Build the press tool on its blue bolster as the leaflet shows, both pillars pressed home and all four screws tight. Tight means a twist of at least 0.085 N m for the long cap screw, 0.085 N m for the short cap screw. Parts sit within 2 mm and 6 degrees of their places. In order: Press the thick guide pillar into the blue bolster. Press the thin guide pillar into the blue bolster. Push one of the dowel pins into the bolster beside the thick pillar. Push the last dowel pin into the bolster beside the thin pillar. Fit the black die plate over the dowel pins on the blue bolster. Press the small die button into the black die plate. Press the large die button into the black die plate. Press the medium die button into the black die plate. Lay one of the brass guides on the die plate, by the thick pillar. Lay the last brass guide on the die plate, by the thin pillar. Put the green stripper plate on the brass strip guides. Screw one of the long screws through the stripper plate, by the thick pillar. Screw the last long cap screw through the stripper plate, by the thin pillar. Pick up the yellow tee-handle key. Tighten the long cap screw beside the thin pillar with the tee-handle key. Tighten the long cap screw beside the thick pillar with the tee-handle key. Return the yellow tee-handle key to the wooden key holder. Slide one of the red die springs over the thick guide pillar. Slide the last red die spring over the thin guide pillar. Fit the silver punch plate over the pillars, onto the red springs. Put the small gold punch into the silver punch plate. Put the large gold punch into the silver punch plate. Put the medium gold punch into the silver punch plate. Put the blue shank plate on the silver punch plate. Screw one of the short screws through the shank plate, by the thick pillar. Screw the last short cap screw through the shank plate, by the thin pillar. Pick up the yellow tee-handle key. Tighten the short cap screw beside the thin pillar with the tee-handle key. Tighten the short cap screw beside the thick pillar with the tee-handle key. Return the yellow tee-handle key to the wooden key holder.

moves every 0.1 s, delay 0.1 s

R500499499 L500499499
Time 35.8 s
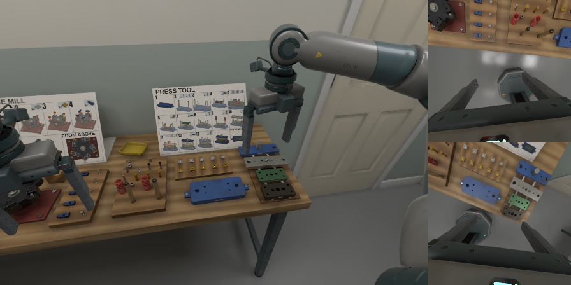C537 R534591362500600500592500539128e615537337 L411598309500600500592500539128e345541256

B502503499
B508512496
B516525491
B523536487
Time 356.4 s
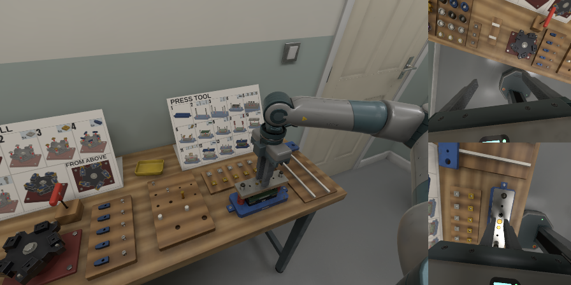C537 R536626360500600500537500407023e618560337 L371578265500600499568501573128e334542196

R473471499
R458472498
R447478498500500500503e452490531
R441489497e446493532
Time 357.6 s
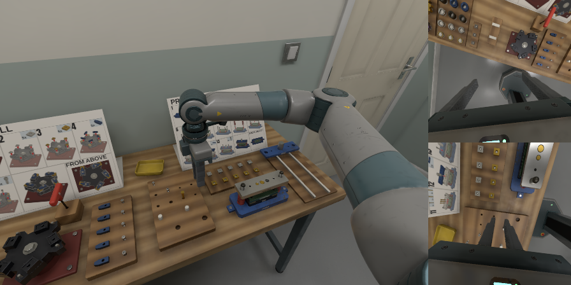C537 R479626358501600500537499407026e564561361 L371578265500600499568501573128e334542196

R467518498
R480514499
R490513499
R496507499
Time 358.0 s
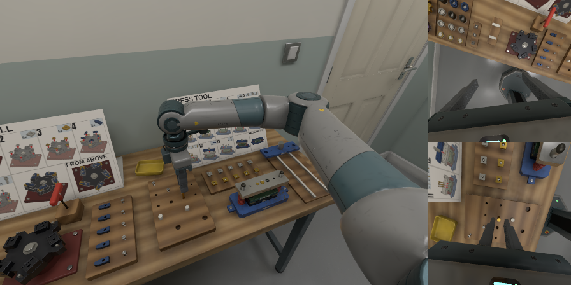C537 R470633358501600500537500407026e555565362 L371578265500600499568500573128e334542196

hold
hold
hold
R501499500
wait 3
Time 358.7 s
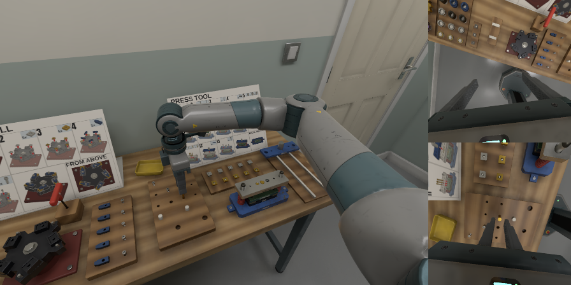C537 R469634358500600500537500407026e554565362 L371578265500600499568500573128e334542196

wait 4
R502500500
hold
hold
R502499499
hold
hold
R502505500
R503510500
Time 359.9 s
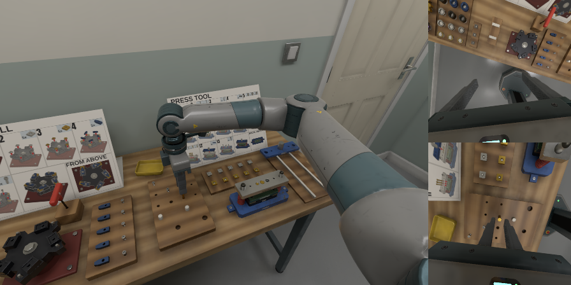C537 R469634358500600500537500407026e555566362 L371578265500600499568500573128e334542196

R503513500
R502512499
R501509499
R501506499
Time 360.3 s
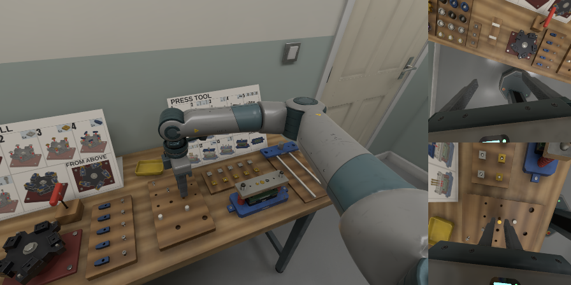C537 R470638358500600500537500407026e555568361 L371578265500600499568500573128e334542196

R501503500
hold
hold
R501499499500500501475
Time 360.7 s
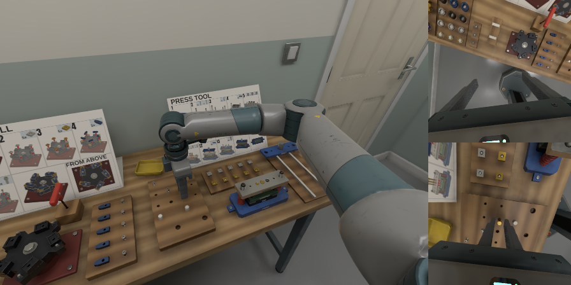C537 R470640358500600500537500407026e555569361 L371578265500600499568500573128e334542196

hold
hold
hold
hold
hold
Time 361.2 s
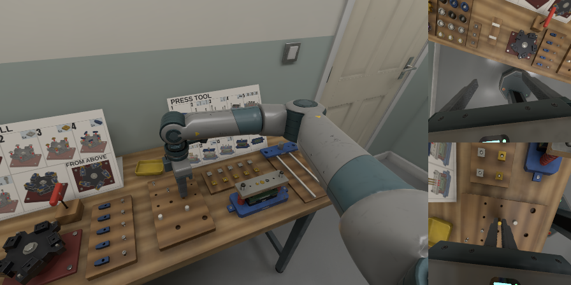C537 R470640358499600500537500407011e555569361 L371578265500600499568500573128e334542196

R501486499
R504472500
R518461501
R535459501
R550462502
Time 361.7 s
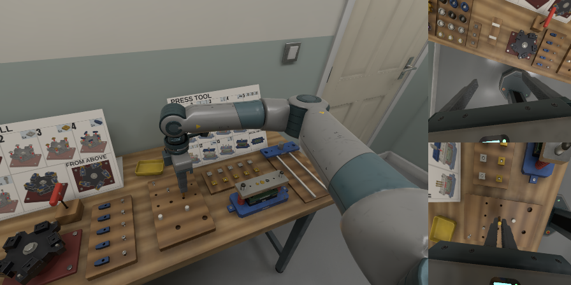C537 R473630358499600500537501407011e561563361 L371578265500600499568500573128e335542196

R558466502
R562470503
R563472503
R563475503e557485481
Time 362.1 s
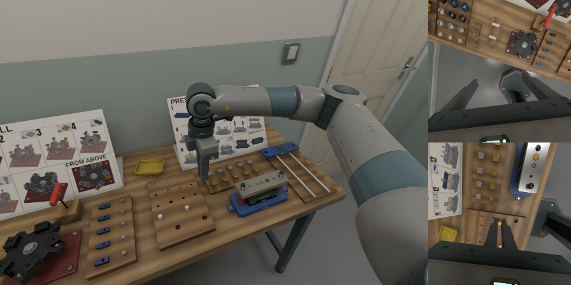C537 R493618360499600500537501407011e582557357 L371578265500600499568500573128e334542196

R564477502
R565484503
R567491503
R567498503
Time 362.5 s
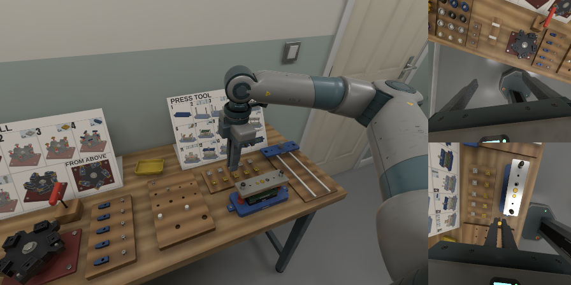C537 R517610361499600500537501407011e604553348 L371577265500600500568500573128e334542196

R565502502
R553507502e540503470
R539511501e528502477
R521513500500500499500
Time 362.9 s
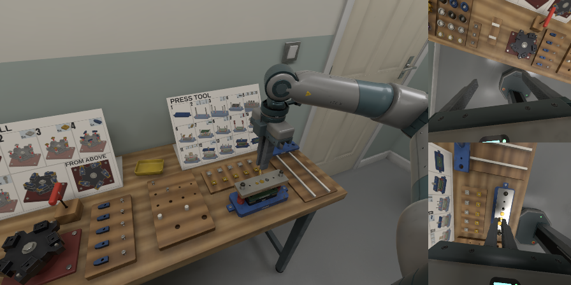C537 R538612362499600500537500407011e620555336 L371577265500600499568500573128e334542196

R509513500
R502509500
hold
hold
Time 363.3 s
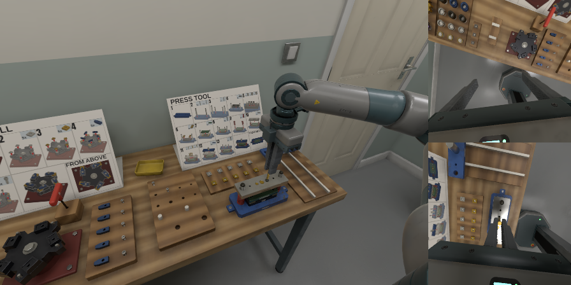C537 R542617362500600500537500407011e622557334 L371578265500600499568500573128e334542196

hold
hold
hold
R499499499
hold
